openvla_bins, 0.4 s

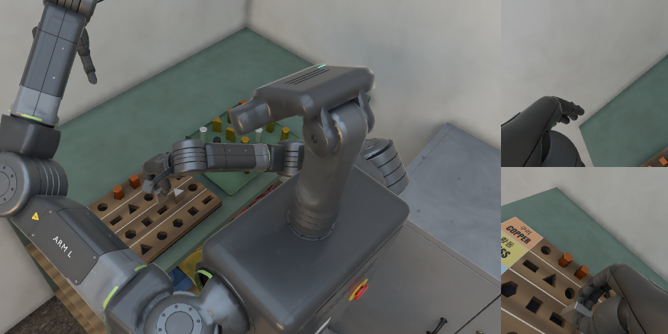R -230 59 1098, -7 65 76, -74 -54 40, 7, tips 15 35 124, 24 58 125, 6 57 125, -10 43 56, -22 42 51. L -348 -207 862, -7 65 75, 69 58 -44, 96, tips 15 12 123, 21 -106 124, 4 -106 125, -13 -107 122, -28 -104 102. Base. Camera 992, 7 -65 -75

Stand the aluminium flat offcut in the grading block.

126 145 150 128 122 121 0 128 126 128 129 129 128 128 129 128 128 128 128 128 128 128 128 128 128 128 128 128 255 128 128 128 128 128 128 128 128 128 128 128 128 128 128 128 128 128 128
